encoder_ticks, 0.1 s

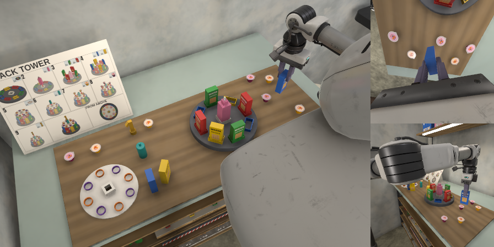R joints 89 98 -84 101 -81 94 -100, 642 -307 150, 1 -1 -100, 91 41 0, 21. Torso joints 603. Base. Camera 82 297 862, 58 -22 -78, -42 -91 -6
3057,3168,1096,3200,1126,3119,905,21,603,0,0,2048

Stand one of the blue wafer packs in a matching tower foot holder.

3063,3186,1128,3283,1163,3133,936,16,603,0,0,2048
